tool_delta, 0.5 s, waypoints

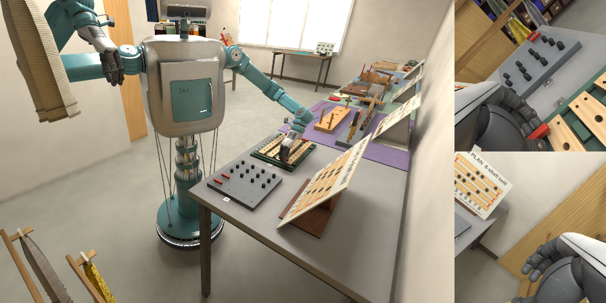R -327 163 675, 0 100 0, 72 0 -69, 33, tips 15 23 124, 24 71 125, 6 70 125. L 302 569 934, 0 100 0, 61 0 79, 14, tips 15 -32 124, 24 -60 125, 6 -60 125. Base. Camera 595, 2 50 86, 100 -4 0

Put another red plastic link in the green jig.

R500500501500500500499t500500500 L502499488500499501505t500502500i500496500m500497500 B500500500
